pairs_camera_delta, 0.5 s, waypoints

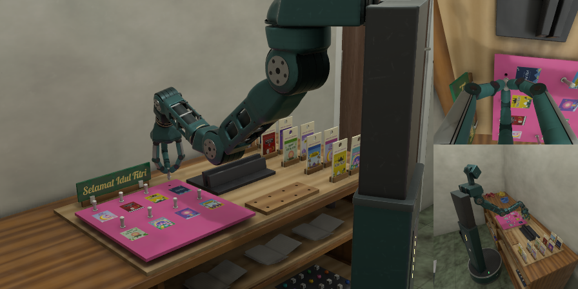R -151 74 1698, 4 95 30, 27 28 -92, 6, tips 0 -10 151, 10 6 151, -10 6 151. Base. Camera 676, -4 -95 -30

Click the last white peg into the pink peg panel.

position x=+1 y=+12 z=+4 rotation rx=+0.5 ry=-0.2 rz=+0.5 grip=+7 thumb thumb_x=+0 thumb_y=+19 thumb_z=-12 index index_x=-25 index_y=-15 index_z=-19 middle middle_x=+25 middle_y=-15 middle_z=-19
